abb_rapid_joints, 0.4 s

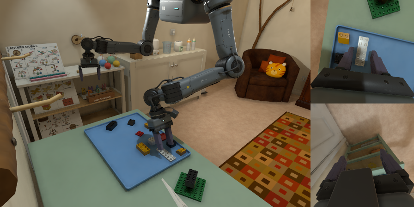R joints 10 -1 1 92 8 -99 82, 497 -247 943, 5 5 -100, -100 2 -5, 94. L joints -11 25 -4 94 -34 -89 -36, 323 406 836, -9 40 -91, 98 21 0, 47. Torso joints 594. Base. Camera 670 964 1357, -42 -79 -45, -89 45 2
T_ROB_R: MoveAbsJ [9.6,-1.4,1.4,92.2,8.0,-99.0,82.0], vmax, fine, tool0;
T_ROB_R: g_MoveTo 94.0;
T_ROB_L: MoveAbsJ [-11.3,24.7,-4.4,94.3,-34.3,-88.5,-35.7], vmax, fine, tool0;
T_ROB_L: g_MoveTo 46.6;
Set_torso [594.5];
Set_base [0.0,0.0,0.0];

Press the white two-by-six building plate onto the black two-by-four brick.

T_ROB_L: MoveAbsJ [-10.3,25.6,-7.2,92.3,-33.2,-87.1,-34.5], vmax, fine, tool0;
Set_base [0.0,0.2,0.0];
